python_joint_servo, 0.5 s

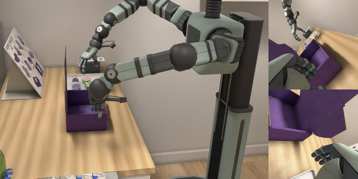R joints 124 50 35 97 24 -10 -72, 552 -271 933, -3 0 -100, 84 54 -3, 68, tips 12 -1 105, 18 79 105, 3 79 105, -11 80 102. L joints 100 40 58 66 30 -56 -127, 558 192 928, 0 -21 -98, 0 98 -21, 26, tips 12 -20 104, 17 -59 105, 4 -58 105, -10 -59 102. Torso joints 743. Base. Camera 691 1383 1530, -20 -90 -39, -98 20 3
right.servo_j([2.158, 0.874, 0.603, 1.693, 0.411, -0.168, -1.259])
right.gripper.move(0.068)
right.move_thumb(0.012, -0.001, 0.105)
right.move_index(0.018, 0.079, 0.105)
right.move_middle(0.003, 0.079, 0.105)
right.move_ring(-0.011, 0.080, 0.102)
left.servo_j([1.742, 0.690, 1.018, 1.155, 0.531, -0.981, -2.216])
left.gripper.move(0.026)
left.move_thumb(0.012, -0.020, 0.104)
left.move_index(0.017, -0.059, 0.105)
left.move_middle(0.004, -0.058, 0.105)
left.move_ring(-0.010, -0.059, 0.102)
torso.move(0.743)
base.move(0.000, 0.000, 0.000)

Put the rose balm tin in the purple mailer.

right.servo_j([2.181, 0.985, 0.584, 1.789, 0.647, 0.200, -0.767])
right.move_thumb(0.013, -0.002, 0.105)
right.move_index(0.018, 0.080, 0.105)
right.move_ring(-0.011, 0.079, 0.102)
left.servo_j([1.742, 0.689, 1.018, 1.154, 0.531, -0.981, -2.216])
left.gripper.move(0.027)
left.move_middle(0.004, -0.058, 0.106)
